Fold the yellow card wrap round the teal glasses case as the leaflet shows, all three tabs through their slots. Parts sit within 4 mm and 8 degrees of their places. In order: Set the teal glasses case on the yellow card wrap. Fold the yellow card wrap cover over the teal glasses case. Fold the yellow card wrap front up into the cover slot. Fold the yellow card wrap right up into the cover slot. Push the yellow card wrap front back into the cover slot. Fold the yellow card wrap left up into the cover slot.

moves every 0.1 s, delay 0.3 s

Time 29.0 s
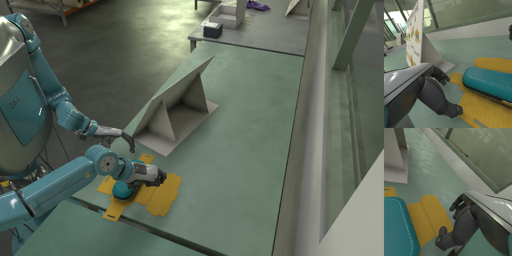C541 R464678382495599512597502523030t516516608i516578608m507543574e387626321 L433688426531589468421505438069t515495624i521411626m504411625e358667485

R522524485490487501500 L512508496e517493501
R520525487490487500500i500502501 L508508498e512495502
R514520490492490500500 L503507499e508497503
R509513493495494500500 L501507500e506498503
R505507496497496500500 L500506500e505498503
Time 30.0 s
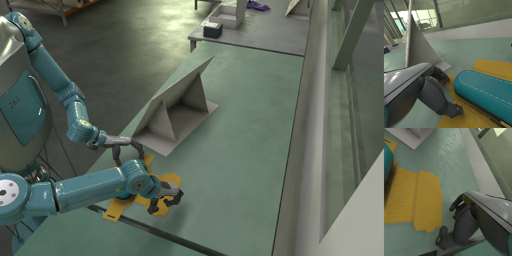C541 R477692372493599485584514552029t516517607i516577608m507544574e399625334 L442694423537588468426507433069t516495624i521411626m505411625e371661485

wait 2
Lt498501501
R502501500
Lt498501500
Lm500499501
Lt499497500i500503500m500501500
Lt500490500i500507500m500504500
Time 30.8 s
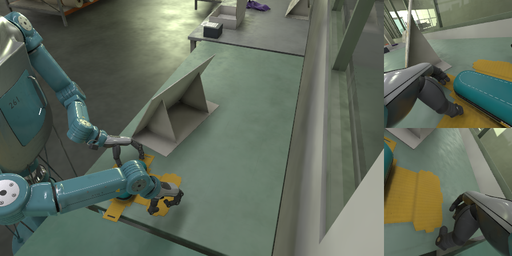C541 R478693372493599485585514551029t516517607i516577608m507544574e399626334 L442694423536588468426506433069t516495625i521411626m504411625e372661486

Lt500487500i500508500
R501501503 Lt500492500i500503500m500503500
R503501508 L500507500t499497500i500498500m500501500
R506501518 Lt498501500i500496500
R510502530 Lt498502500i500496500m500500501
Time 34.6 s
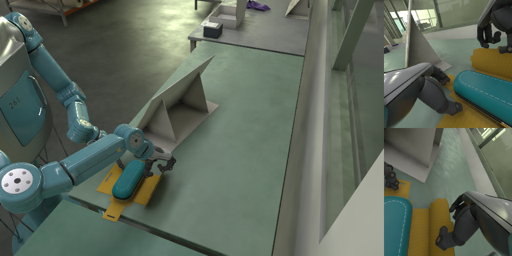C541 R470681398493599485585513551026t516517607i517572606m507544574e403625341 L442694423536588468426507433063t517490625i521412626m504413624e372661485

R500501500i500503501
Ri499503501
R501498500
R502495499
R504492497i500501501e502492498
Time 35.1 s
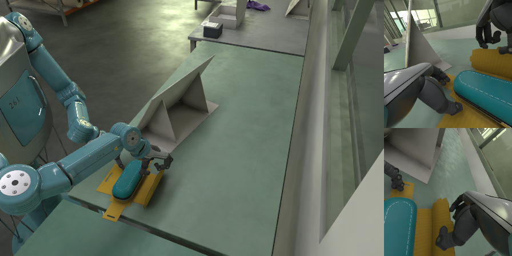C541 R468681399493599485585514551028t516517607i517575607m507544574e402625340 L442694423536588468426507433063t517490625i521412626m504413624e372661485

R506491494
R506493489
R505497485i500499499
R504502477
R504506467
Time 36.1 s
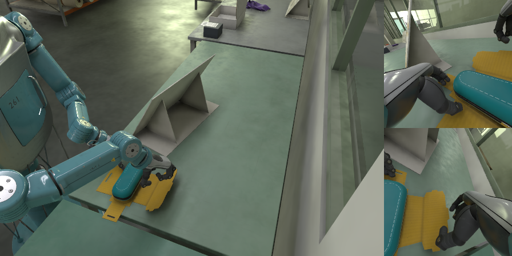C541 R471679384493599485585514551029t516517607i516577608m507544574e399621333 L442694423536588468426507433063t517490625i521412626m504413624e372661485

R505507483500487500500t501492510
R502506490500487500500
R499509495500492500500t501500501
R498510499t500499501
R499506499
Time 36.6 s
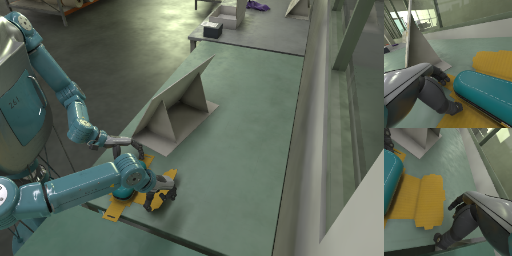C541 R474685371494599485579514560048t515504623i514591625m507544574e397622330 L442694423536588468426507433063t517490625i521412626m504413624e372661485

R501502500t499499500i501500500
R501501500
hold
R500500500
R495499501
R489498503
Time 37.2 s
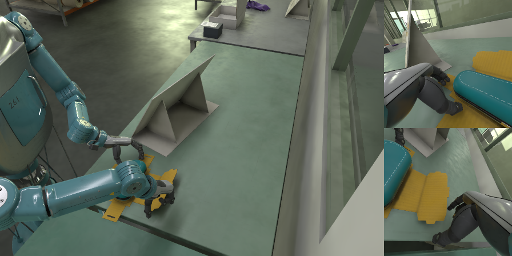C541 R474688369495599484574514565049t516503624i515591626m507544574e396623330 L442694423536588468426507433063t517490625i521412626m504413624e372661485

R485492505e493494487
R483487506
R480485506
R478486507
R477488508i500499500
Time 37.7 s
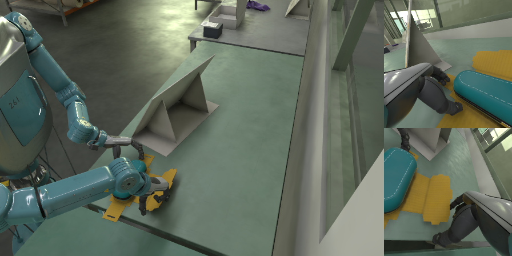C541 R469685371496599484575514565049t515503624i515591625m507544575e394622327 L442694423536588468426507433063t517490625i521412626m504413624e372661485

R476489508
R477489507501499501500
R477488506502498501500
R477490506504496503500
R477493506505495504500
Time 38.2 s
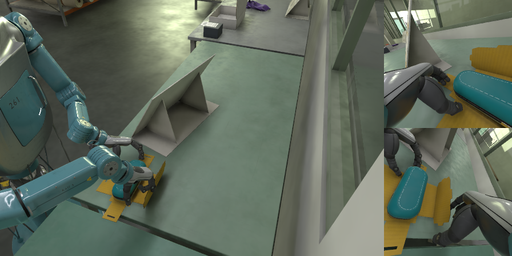C541 R457678375496599484575513565049t515503624i515591625m507544574e389619319 L442694423536588468426507433063t517490625i521412626m504413624e372661485

R477496506506494504500
R477499506507493504500
R477503505507493505500
R478507505506493505500
R483509504505495503500
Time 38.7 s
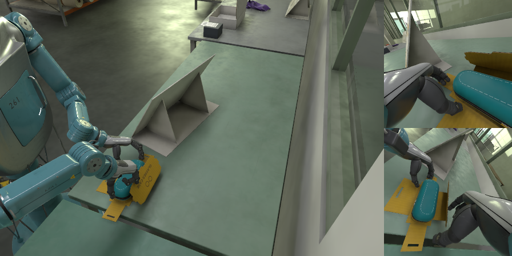C541 R445674378493599492569511572049t515503624i515591625m507544575e383617314 L442694423537588469426507433063t517490625i521412626m505413624e372661485

R487509503504497503500
R494506502502498502500
R498503501
hold
hold
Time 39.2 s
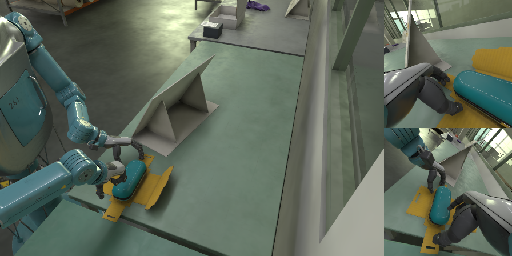C541 R435677381487599500561508579049t515503624i515590625m507544575e378618311 L442694423536588468426507433063t517490625i521412626m504413624e372661485

hold
R506497498
R513495496
R525495493498502498500e511496506
R535497490495505497500
R544498487493507496500
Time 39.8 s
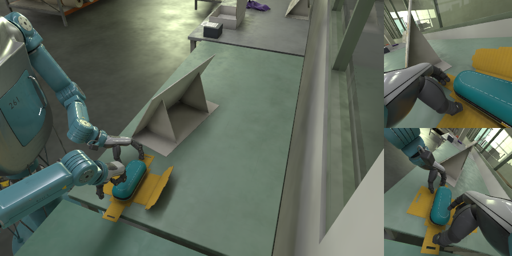C541 R437676381487599500561508579049t515503624i515590625m507544575e379618311 L442694423536588468426507433063t517490625i521412626m504413624e372661485

R548499487493508496500
R550499486493508495500
R547502487493507495500
R534515491494505496500
R518527496495504497500
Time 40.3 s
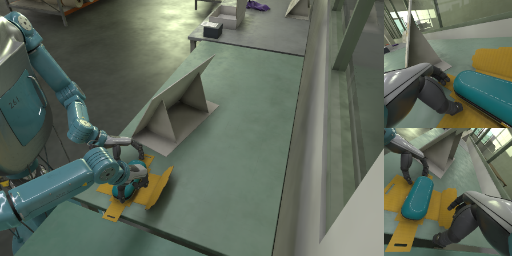C541 R457675375491599492569512571049t515503624i515590625m507544575e387617317 L442694423536588468426507433063t517490625i521412626m504413624e372661485

R501524500
R490512503
R484499504
R481490506
R479488507
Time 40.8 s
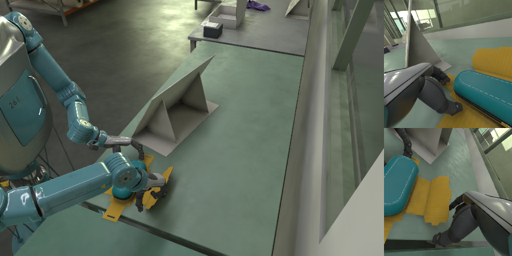C541 R467683372495599484574514565049t515503624i515590625m507544575e393621325 L442694423536588468426507433063t517491625i521412626m504413624e372661485

R478488507e491492488
R478489507501499501500e492491488
R478488506502498502500
R478490506504496503500
R478492505506494503500
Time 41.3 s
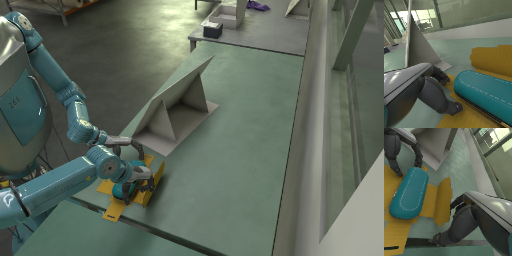C541 R457677375496599484575513565049t515503624i515591625m507544575e389619319 L442694423536588468426507433063t517491625i521412626m504413624e372661485

R478497505507493504500
R478500505507494504500
R478504506506494505500
R479507505506494504500
R483509504505495504500
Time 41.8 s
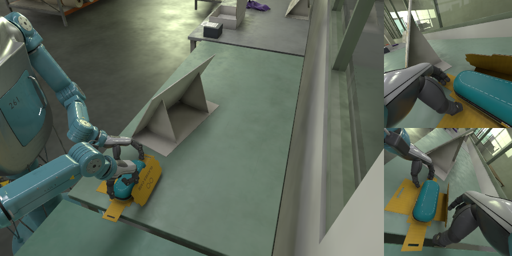C541 R445674378492599492568511573049t515503624i515591625m507544575e383616313 L442694423536588468426507433063t517490625i521412626m504413624e372661485

R488509502503496503500
R494506502
hold
hold
hold
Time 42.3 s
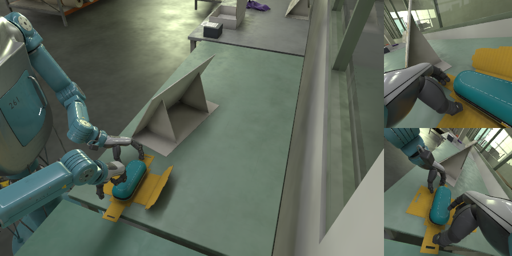C541 R436677381487599499561509579049t515503624i515590625m507544575e379617311 L442694423536588468426507433063t518491625i521412626m504413624e372661485

R505497498
R512494496
R524494493498503499500
R534496490496505497500
R543497488494507496500
R547499487493507496500
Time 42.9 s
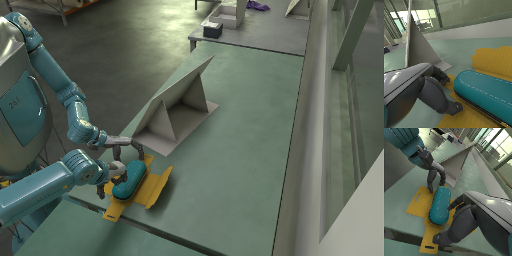C541 R437676380487599499561509579049t515503624i515590625m507544575e380617311 L442694423536588468426507433063t518490625i521412626m504413624e372661485

R550500486492507495500
R547502487492507495500e523498520
R534514491494506496500
R519526495496504497500
R502525500498502498500
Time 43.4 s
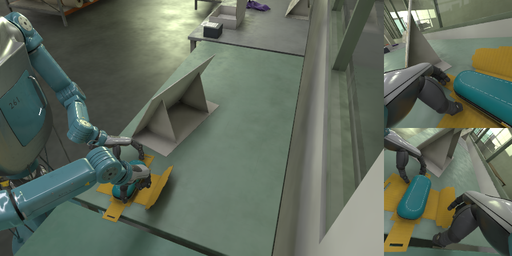C541 R459675374492599490569512571049t515503624i515590625m507544575e389618319 L442694423536588468426507433063t518491625i521412626m504413624e372661485

R490513503
R483499505
R480491506
R479489507
R478489507
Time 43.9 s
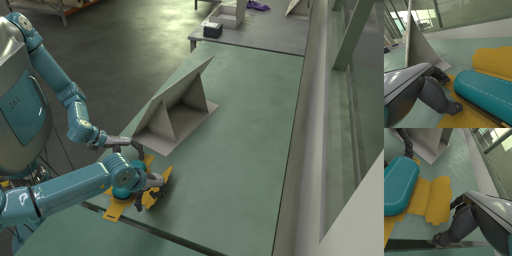C541 R466682372496599485574514565049t515503624i515591625m507544575e393620323 L442694423536588468426507433063t518491625i521412626m504413624e372661485

R478489507501499501500
R479488506502498502500
R479490505504496503500
R478493505506494503500
R478497505506494504500
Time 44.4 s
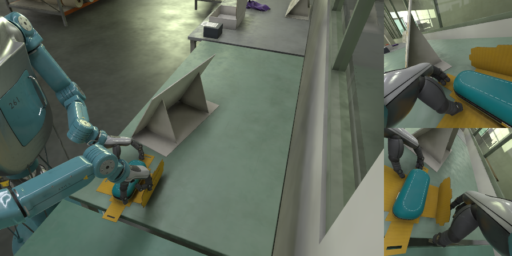C541 R455677375496599485574513566049t515503624i515591625m507544575e388618318 L442694423536588468426507433063t518491625i521412626m504413624e372661485

R477500505506494505500
R478504506506493505500
R480507505506494504500
R483509504505495503500
R488508503504497502500
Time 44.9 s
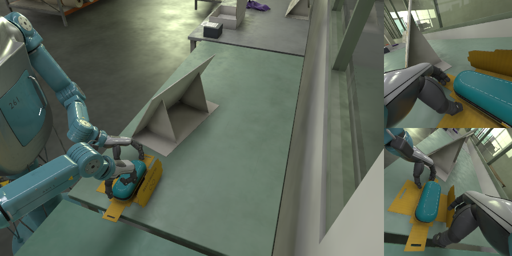C541 R443674379491599493567511573049t515503624i515591625m507544575e382616313 L442694423536588468426507433063t518491625i521412626m504413624e372661485

R494506502502498502500
hold
hold
hold
R506499497
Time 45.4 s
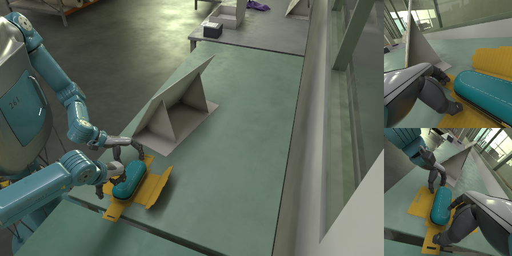C541 R435677381487599500561508579049t515503624i515590625m507544575e378617311 L442694422536588468426507433063t518491625i521412626m504413624e372661485

R513497495
R525495491e511496506
R536494487
R545494483
R549495482499501499500
